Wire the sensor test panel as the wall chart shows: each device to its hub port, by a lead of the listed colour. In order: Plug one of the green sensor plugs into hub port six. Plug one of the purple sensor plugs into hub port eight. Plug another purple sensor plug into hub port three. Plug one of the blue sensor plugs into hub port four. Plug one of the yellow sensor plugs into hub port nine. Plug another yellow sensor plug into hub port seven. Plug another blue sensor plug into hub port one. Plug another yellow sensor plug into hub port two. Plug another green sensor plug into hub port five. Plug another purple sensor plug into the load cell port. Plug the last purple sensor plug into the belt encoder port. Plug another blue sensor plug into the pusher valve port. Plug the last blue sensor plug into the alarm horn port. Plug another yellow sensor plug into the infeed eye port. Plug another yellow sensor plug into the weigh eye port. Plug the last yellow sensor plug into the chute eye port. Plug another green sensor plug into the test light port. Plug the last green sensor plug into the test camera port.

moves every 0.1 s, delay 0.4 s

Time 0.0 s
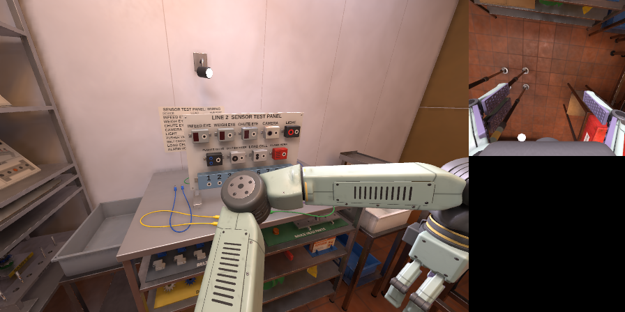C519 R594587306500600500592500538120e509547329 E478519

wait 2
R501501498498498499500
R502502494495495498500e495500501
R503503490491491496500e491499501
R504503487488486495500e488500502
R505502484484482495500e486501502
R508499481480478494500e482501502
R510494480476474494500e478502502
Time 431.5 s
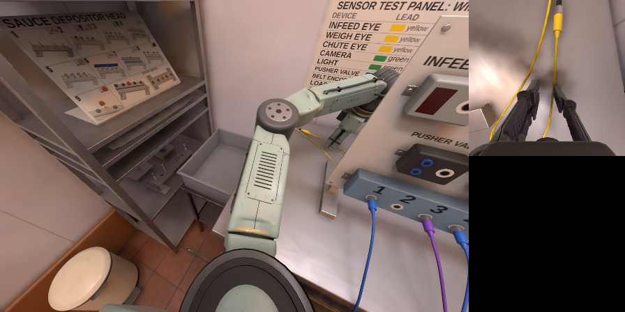C545 R603602378488599512570500571028e527553337 E510545

hold
hold
hold
hold
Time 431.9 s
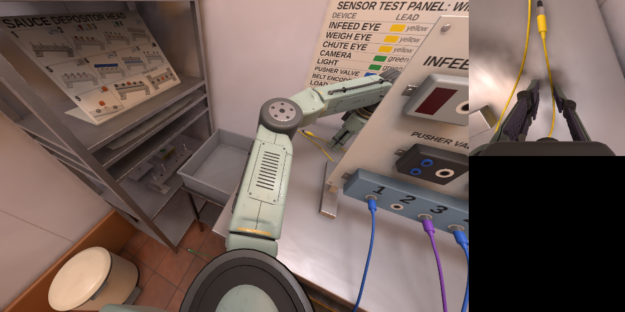C545 R606602376489598514579500561028e529553336 E510545

hold
hold
hold
hold
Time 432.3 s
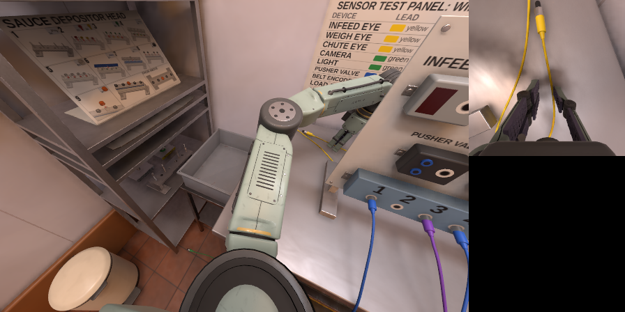C545 R606602376490598514579500561028e529553336 E510545

hold
hold
R500487500
R501473499
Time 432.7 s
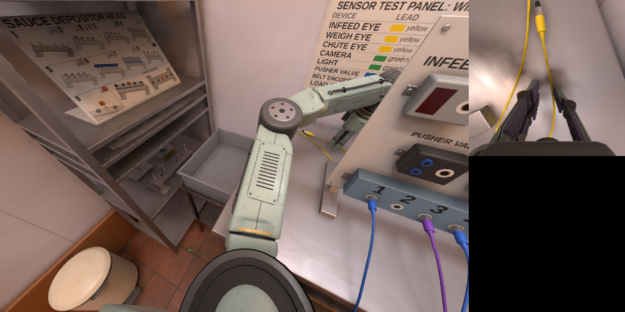C545 R606602376490598514579500561028e529553336 E510545

R501464499
R500469499
R500479500
R500490500
R500498500
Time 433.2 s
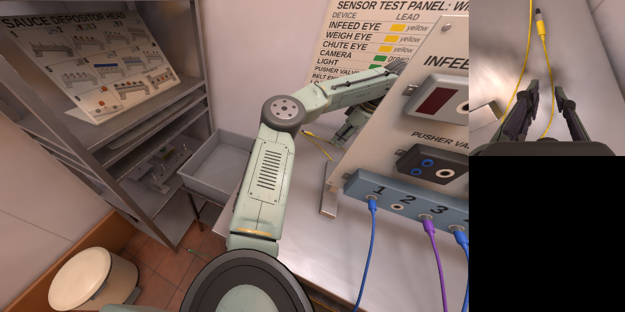C545 R607595376490599514579500561029e529551335 E510545

hold
R500500500
hold
hold
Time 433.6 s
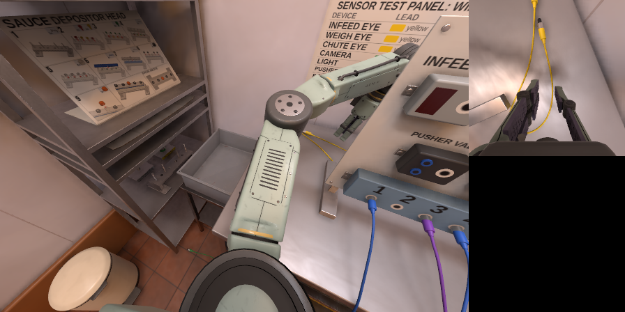C545 R607587376490599514579500561029e531547334 E510545

hold
hold
hold
hold
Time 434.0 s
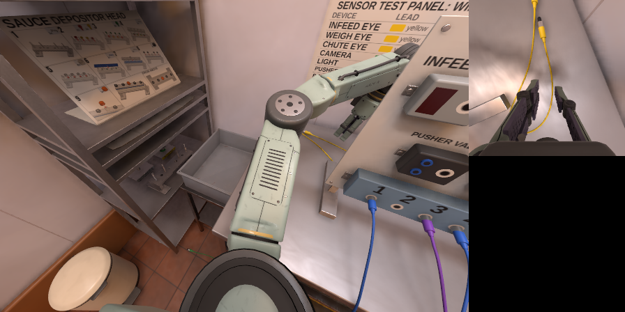C545 R607587376490599514579500561029e531547334 E510545

hold
hold
hold
hold
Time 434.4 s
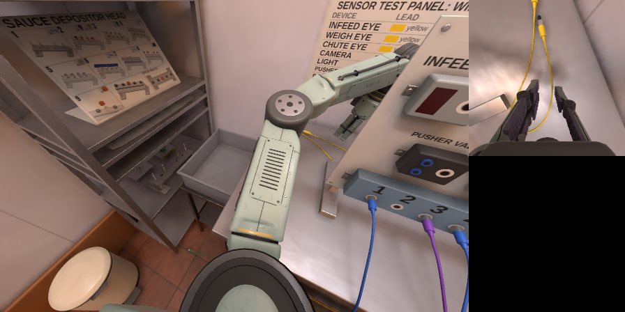C545 R607587376490598514579500561029e531547334 E510545

hold
hold
hold
hold
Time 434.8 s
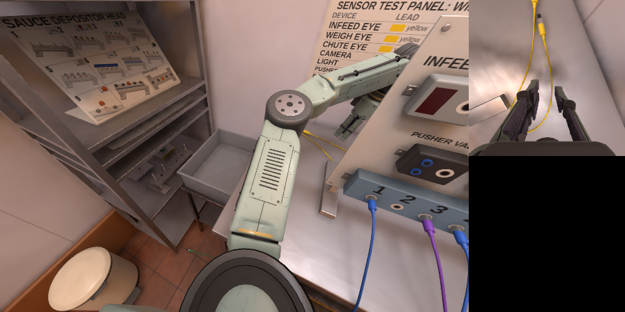C545 R607587376490598514579500561029e531547334 E510545

hold
hold
hold
hold
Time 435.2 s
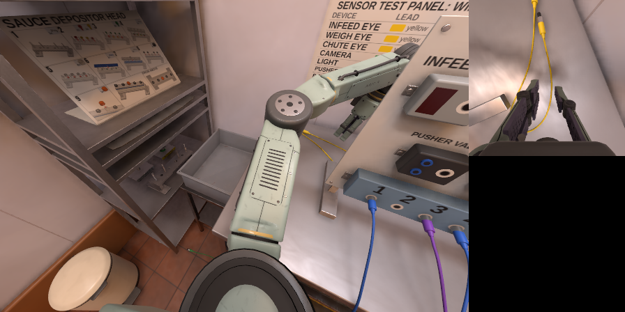C545 R607587376490599514579500561029e531547334 E510545

hold
hold
hold
hold
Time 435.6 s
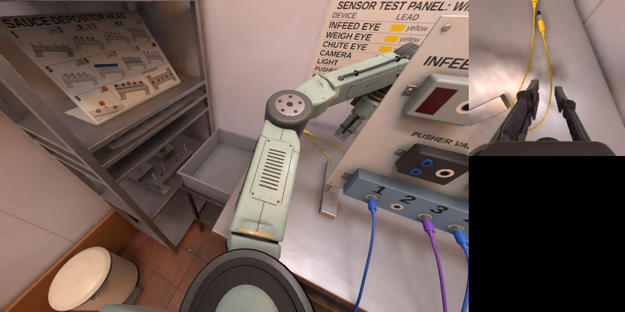C545 R607587376490599514579500561029e531547334 E510545

hold
hold
hold
hold
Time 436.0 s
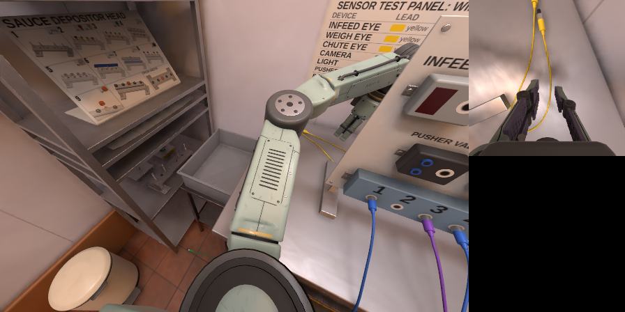C545 R607587376490599514579500561029e531547334 E510545

hold
hold
hold
hold
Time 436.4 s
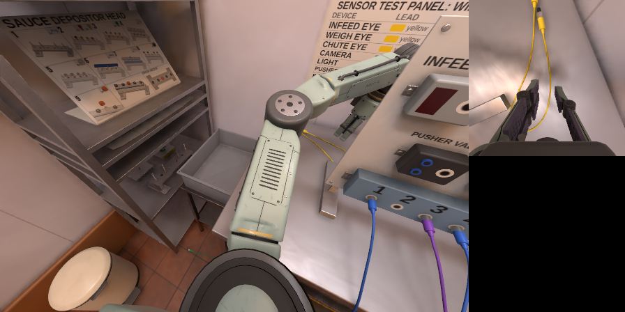C545 R607587376490599514579500561029e531547334 E510545

hold
hold
hold
hold
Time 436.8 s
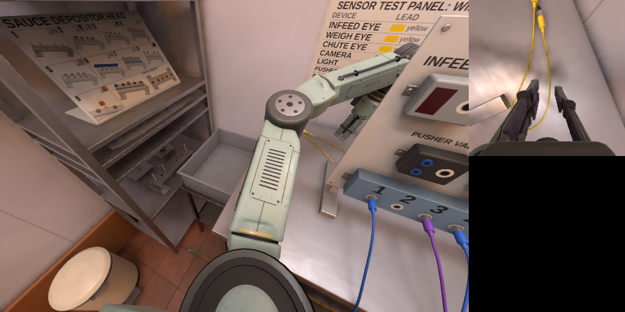C545 R607587376490599514579500561029e531547334 E510545

hold
hold
hold
hold
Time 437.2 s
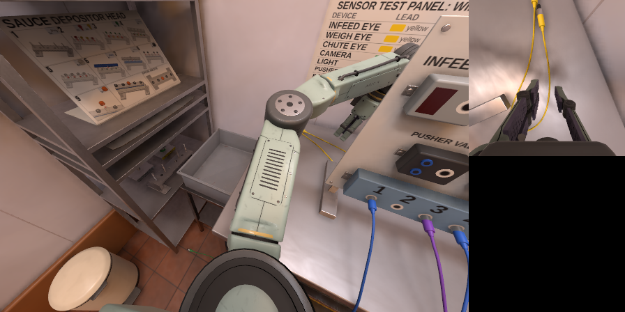C545 R607587376490599514579500561029e531547334 E510545

hold
hold
hold
hold
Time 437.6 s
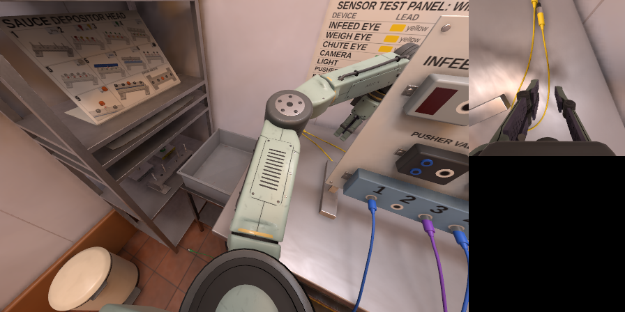C545 R607587376490599514579500561029e531547334 E510545

hold
hold
hold
hold
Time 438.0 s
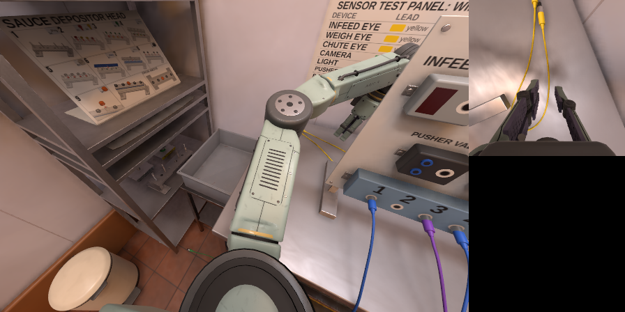C545 R607587376490599514579500561029e531547334 E510545

R493500507
R485499515e490497502
R474498526e486497504
R467496534499500500500e485499504
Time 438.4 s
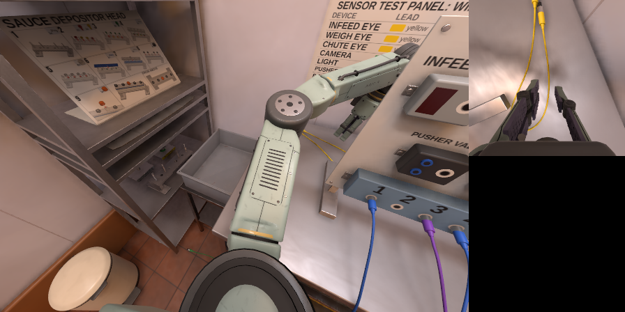C545 R607587376490599514579500561029e531547334 E510545

R463497539e485502504
R462498539e488502505
R462499538e488502504
R461497537e489501503
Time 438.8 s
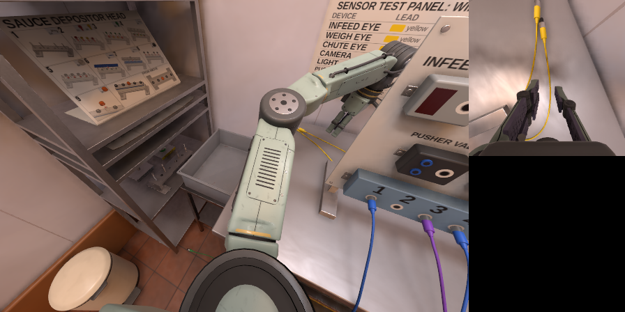C545 R597587386490599513579500561029e526546335 E510545

R465496534e494501501
R468496532501500500500
R479502523
R489507513
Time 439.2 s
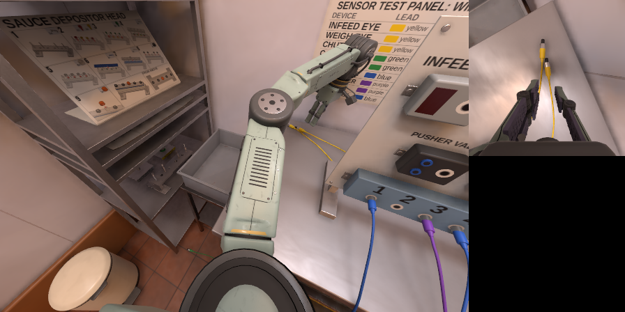C545 R583586400490599512579501561029e522547336 E510545

R496507506
R498504503
R500502501
R500501501
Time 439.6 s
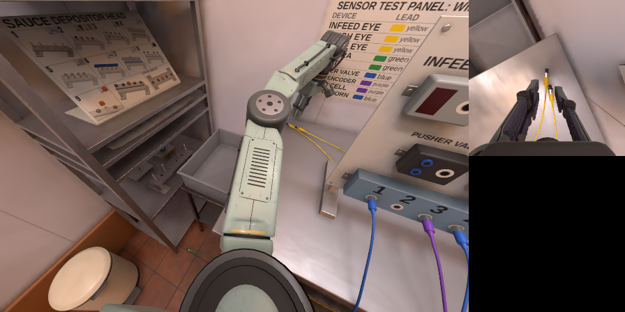C545 R572586411490599513579500561029e521548337 E510545

hold
hold
hold
R501506498501501500500
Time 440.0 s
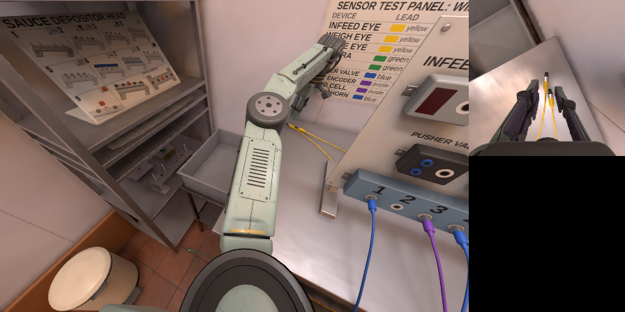C545 R571587412490599513579500561029e521549337 E510545

R501513497501502500500
R501522496500503501500
R501527495500503500500
R501526496500502500500e487508504
R499521499500501500500
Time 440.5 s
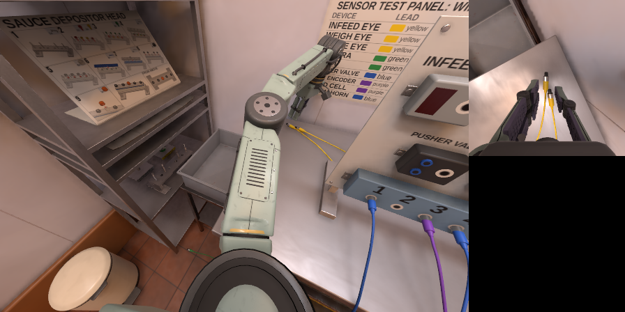C545 R572589412490598514580500560029e520550337 E510545

R500514500
R500509500
R500504500
hold
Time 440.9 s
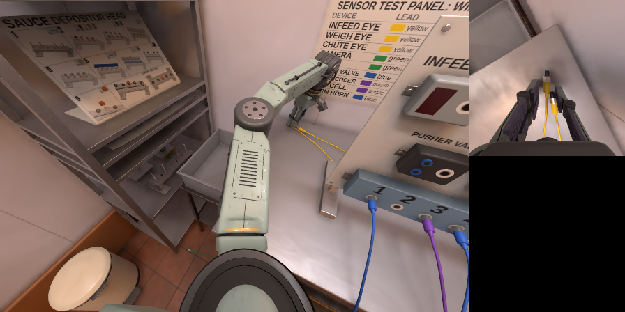C545 R572599410490598515582500557029e514553339 E510545

hold
R501501499
R502501498500499500471
hold
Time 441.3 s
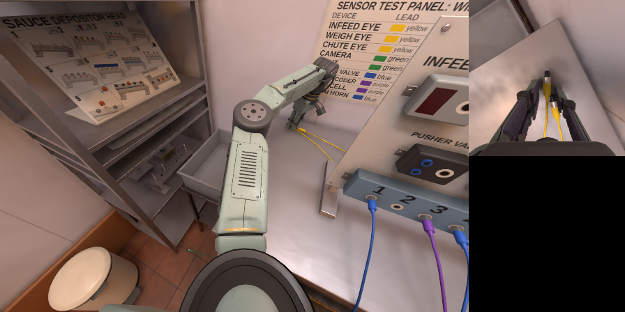C545 R572602410490598515582500557029e513555340 E510545

hold
hold
R500501500
hold
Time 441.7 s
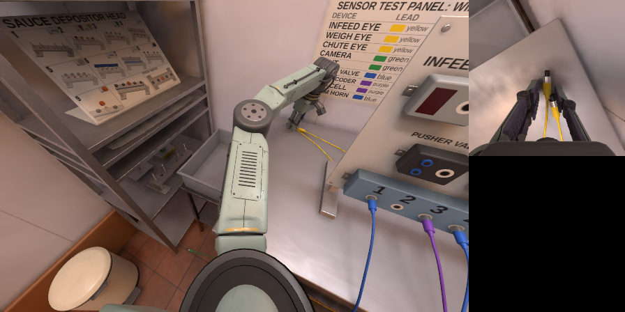C545 R572602410489598515582500558028e513555340 E510545

hold
hold
hold
hold
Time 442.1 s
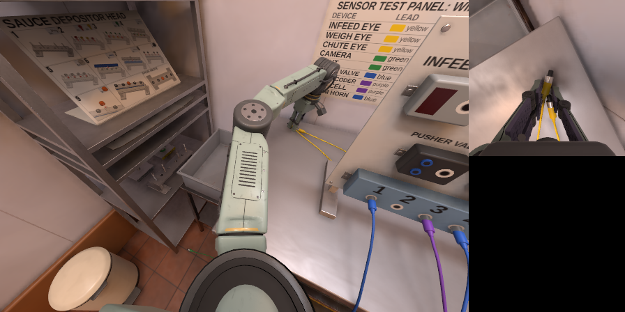C545 R572602410489598514582500558016e513555340 E510545

hold
hold
hold
hold
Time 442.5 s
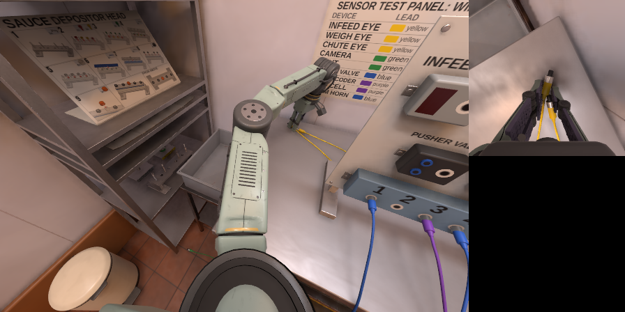C545 R572602410490598515582500558016e513555340 E510545

hold
hold
hold
hold
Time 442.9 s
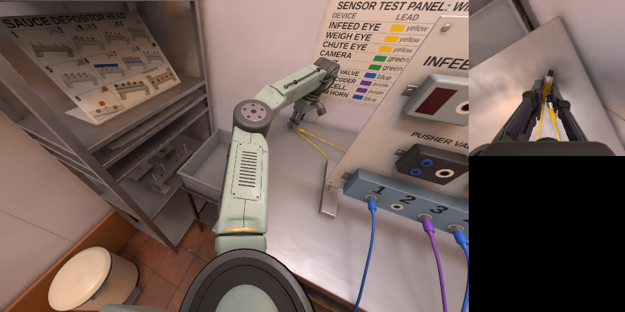C545 R572602410490598515582500558016e513555340 E510545

hold
hold
hold
hold
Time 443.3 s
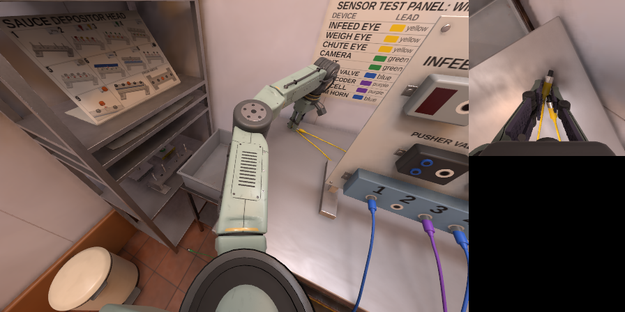C545 R572602410490598515582500558016e513555340 E510545

hold
hold
R500498500
R500488500
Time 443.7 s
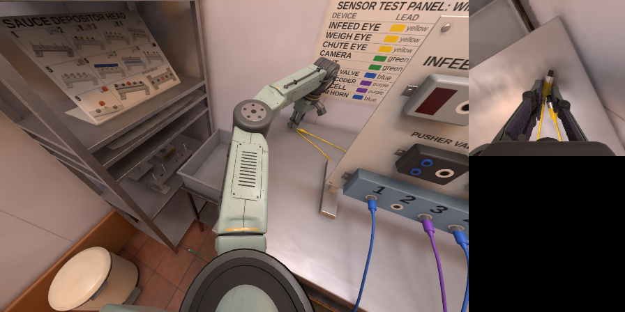C545 R572602410490598515582500558015e513555340 E510545

R501476499
R501470499
R501471499
R501483499
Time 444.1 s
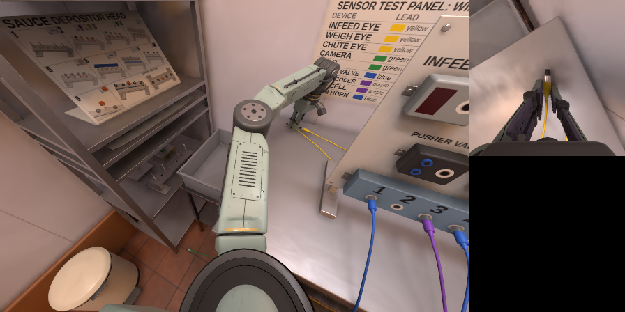C545 R572601409489598514582500558013e513554340 E510545

R500493499
hold
hold
hold
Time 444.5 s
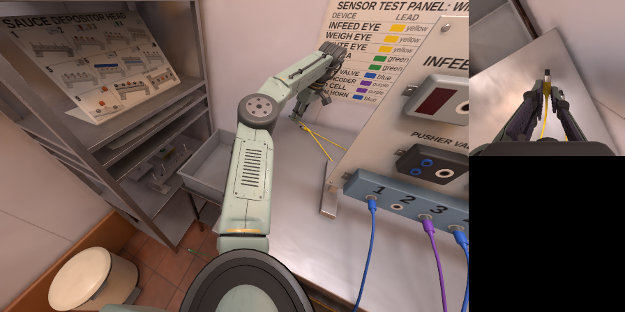C545 R573590409490598514582500558013e516551338 E510545

hold
hold
hold
hold
